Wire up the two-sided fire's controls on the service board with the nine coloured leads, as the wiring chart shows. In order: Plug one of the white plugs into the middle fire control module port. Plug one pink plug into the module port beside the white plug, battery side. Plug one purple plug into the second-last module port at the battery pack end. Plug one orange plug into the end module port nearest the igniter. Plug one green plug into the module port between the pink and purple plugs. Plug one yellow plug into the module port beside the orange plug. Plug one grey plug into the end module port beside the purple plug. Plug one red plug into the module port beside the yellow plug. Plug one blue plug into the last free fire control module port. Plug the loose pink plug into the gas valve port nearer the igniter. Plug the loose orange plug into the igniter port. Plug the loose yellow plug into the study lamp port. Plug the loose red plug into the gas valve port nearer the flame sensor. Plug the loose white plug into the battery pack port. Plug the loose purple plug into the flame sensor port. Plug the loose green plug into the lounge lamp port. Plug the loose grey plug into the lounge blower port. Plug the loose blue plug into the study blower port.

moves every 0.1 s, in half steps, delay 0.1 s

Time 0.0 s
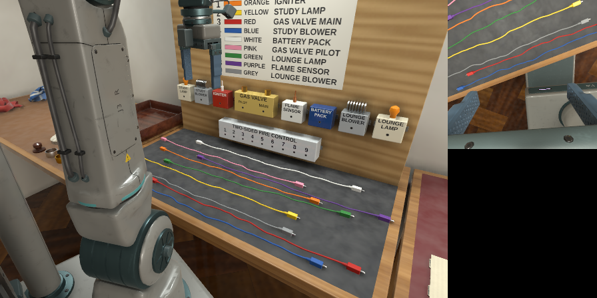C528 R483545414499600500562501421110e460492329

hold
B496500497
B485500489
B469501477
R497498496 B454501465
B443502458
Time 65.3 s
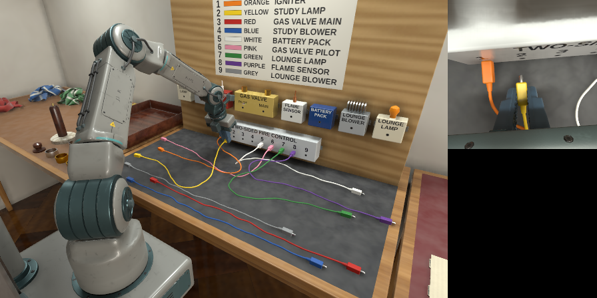C528 R497624499521593531582500443012e435526423

R521498516
R524500520
R516498518
R514498518
R513500519
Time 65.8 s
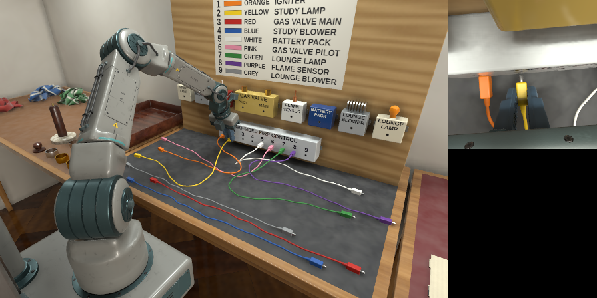C528 R501624502521593531582500443012e438529426

R519498522
R520500527
R520500527
hold
hold
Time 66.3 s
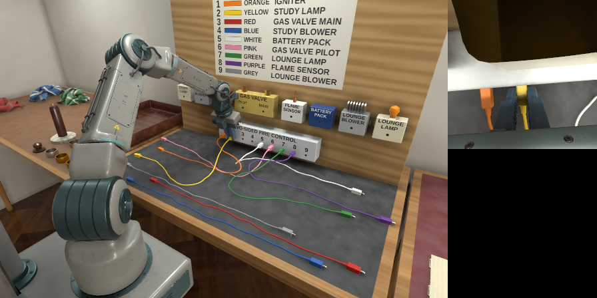C528 R502624504520594528582500443012e440532428

R507500508
R501500498
R500500496
R497498496
R499498497
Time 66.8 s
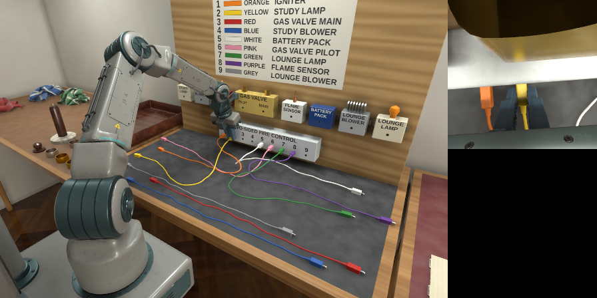C528 R502624504521593531582500443012e439530427

hold
hold
R500498496500500500510
hold
hold
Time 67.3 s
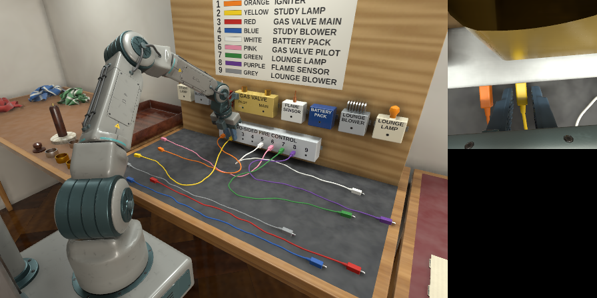C528 R503624504521593531582500443022e439530427

R499500502
hold
hold
hold
R489474490500496500500
R474450479500490500500
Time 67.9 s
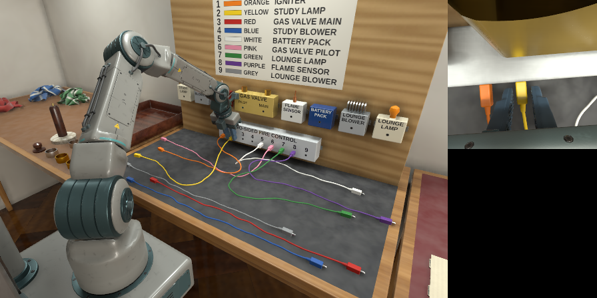C528 R502624504521593531582500443022e439530427

R451436473500478500500
R435448470500468500500e479440446
R420466474500462500500
R411480474500460500500
R405492476499460502500
